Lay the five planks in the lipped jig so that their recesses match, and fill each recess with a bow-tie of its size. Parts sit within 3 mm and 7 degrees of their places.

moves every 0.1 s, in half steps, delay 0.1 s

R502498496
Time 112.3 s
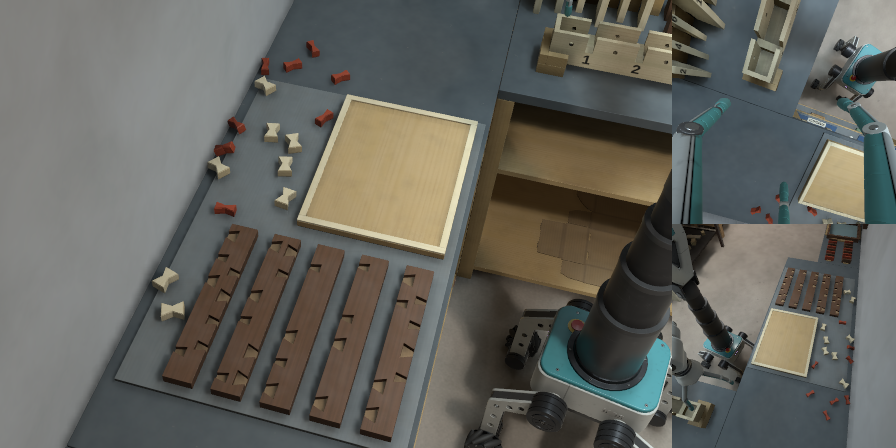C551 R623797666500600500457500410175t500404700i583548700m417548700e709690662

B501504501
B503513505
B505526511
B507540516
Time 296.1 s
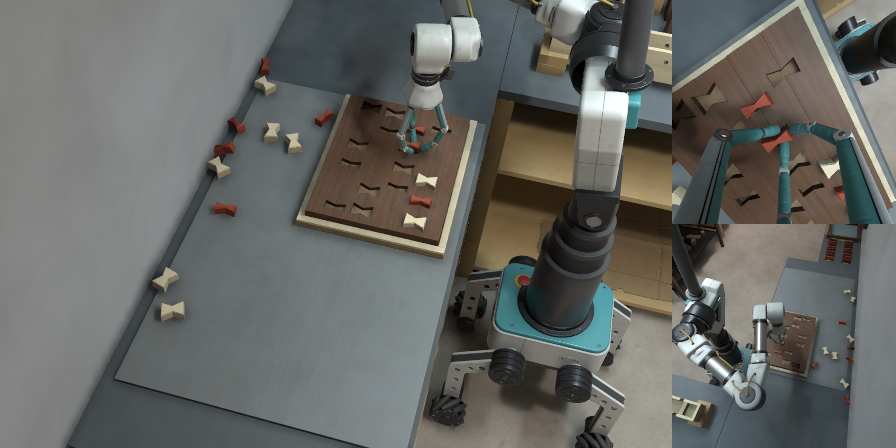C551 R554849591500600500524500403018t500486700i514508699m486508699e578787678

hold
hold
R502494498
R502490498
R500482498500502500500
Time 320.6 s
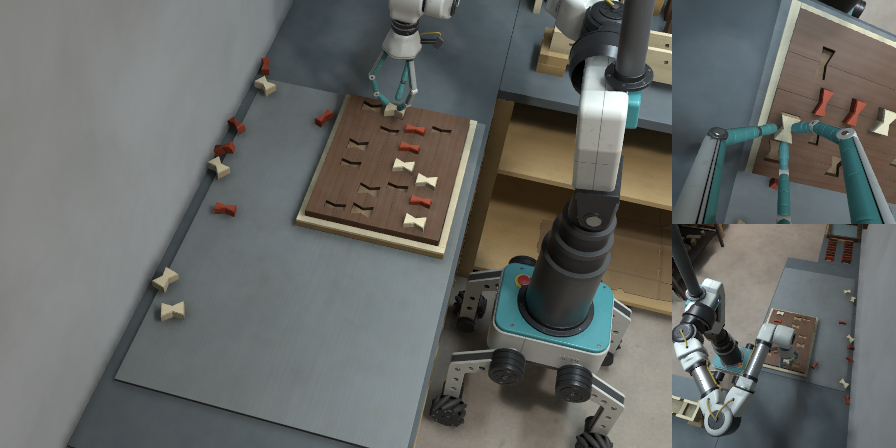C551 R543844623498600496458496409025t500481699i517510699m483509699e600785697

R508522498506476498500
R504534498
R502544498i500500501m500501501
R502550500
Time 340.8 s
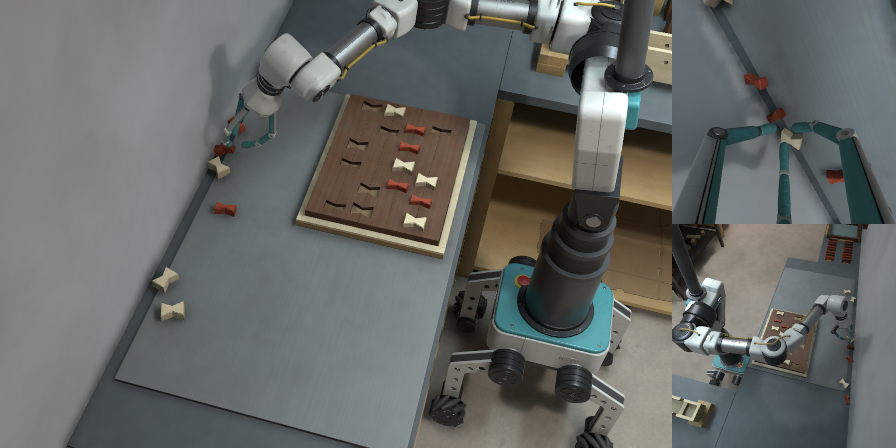C551 R453846589460591513524523406027t500481699i518510700m483510699e557784634

R502526498
R502516498
hold
hold
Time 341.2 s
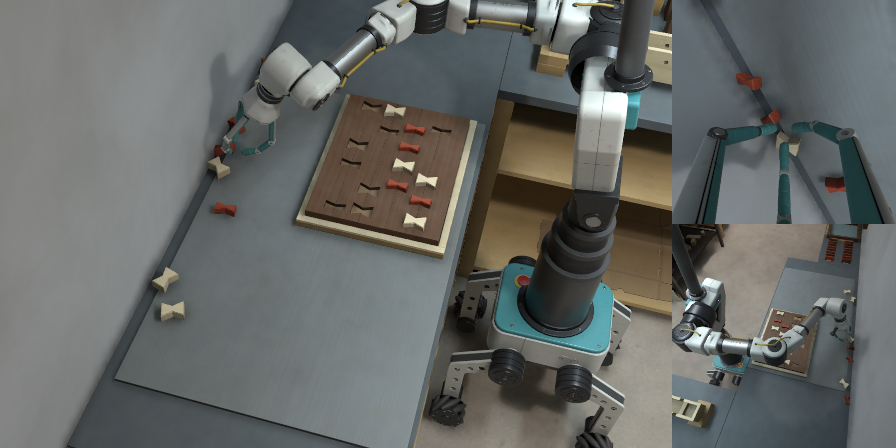C551 R453850589460591512524523406027t500481699i518510700m483510699e557786635

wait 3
R502498500498498500500
R500498504498498498500
R496496514494496492500
R490496524490494488500
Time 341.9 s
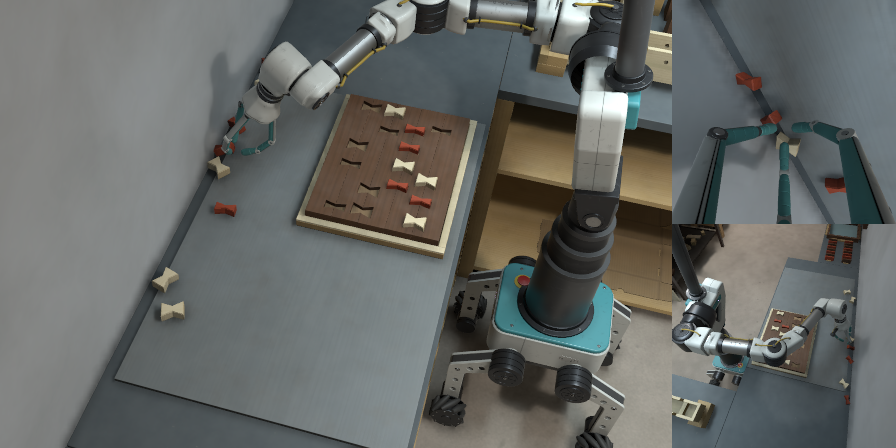C551 R453850589460591511525522406027t500481699i518510700m483510699e557786635

R487496532484490484500
R487498536484490482500
R489500530486490486500
R492506520490494490500
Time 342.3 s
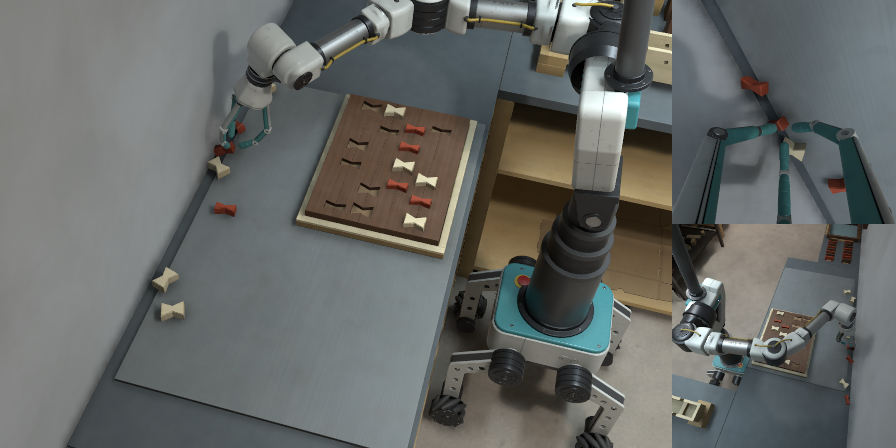C551 R451850595470595500532510406027t500481699i518510700m483510699e556786634

R494516510
R496524504498498498500
R496528498
R498526498t500502500i497499500m501499500
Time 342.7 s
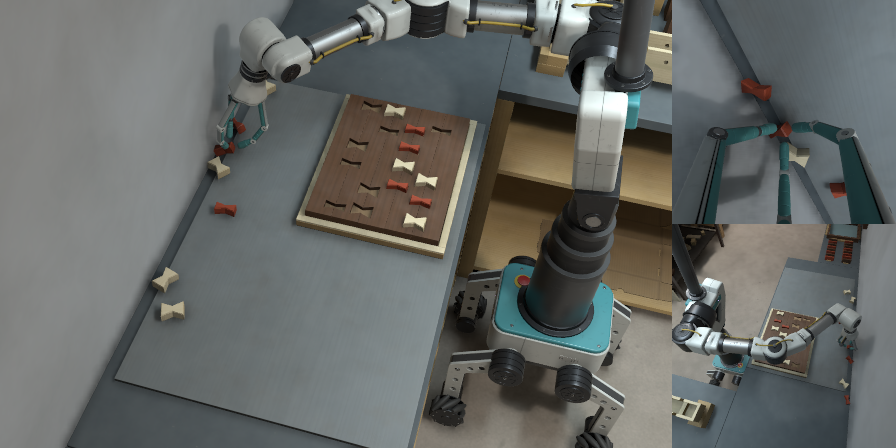C551 R450854597472596497534507406027t500481699i518510700m483510699e556787633

R500518498t500504500i496497500m503498500
R502512500t500504500i496497500
Rt500504500i496497500m503498500
Rt500504500i495498500m503498500
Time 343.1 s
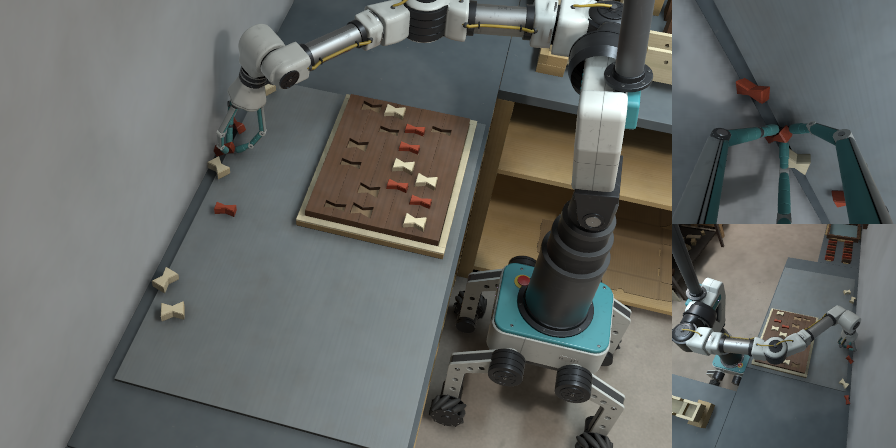C551 R449857597472596497534507406018t500485699i513507700m486508699e556789632

Rt500504500i495498500m503498500
Rt500501500i499499500m501499500
Rt500504498i494496497m506496497
Rt500508497i489493495m512493495
